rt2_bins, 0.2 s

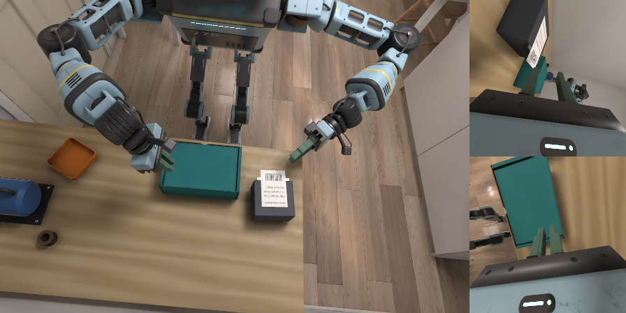R 622 -84 164, 3 39 -92, 100 0 4, 10. L 545 264 132, 66 -70 -25, 18 -18 97, 35. Base. Camera 894 60 888, -40 4 -92, -8 99 8

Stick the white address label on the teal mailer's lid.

0 128 128 128 128 128 128 232 128 128 112 128 128 128 174 128 128 128
